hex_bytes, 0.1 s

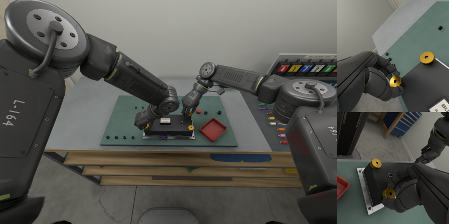R 102 465 397, 0 100 0, -79 0 -61, 19, tips 14 24 104, 20 55 105, 5 55 105, -8 35 47, -19 35 43. L -99 466 325, 0 100 0, 100 0 -5, 19, tips 13 -23 104, 21 -54 106, 5 -54 105, -9 -35 47, -18 -35 43. Base. Head 0 49. Camera 562, 0 75 66, 100 0 0

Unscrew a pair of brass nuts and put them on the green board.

7FB8007ED800800800F318008008008008008008008008008008008008008008007FA8017EC800800800F41800800800800800800800800800800800800800800800800800800800800
